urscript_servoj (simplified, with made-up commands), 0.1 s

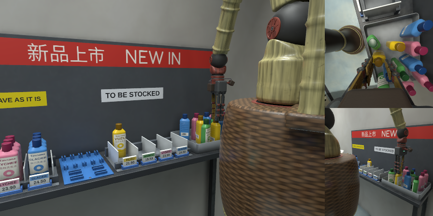R joints 46 16 42 95 0 27 -102, 380 -362 157, 0 0 -100, 83 -56 0, 38. Torso joints 416. Base. Camera -35 662 368, 58 -80 -16, -81 -59 0
servoj([0.8040, 0.2723, 0.7274, 1.6600, -0.0006, 0.4792, -1.7812])
rq_move(182)
set_torso([0.416])
set_base([0.000, 0.000, 0.0000])

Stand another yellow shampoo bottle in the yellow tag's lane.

servoj([0.8040, 0.2857, 0.7365, 1.6553, -0.0001, 0.4591, -1.7820])
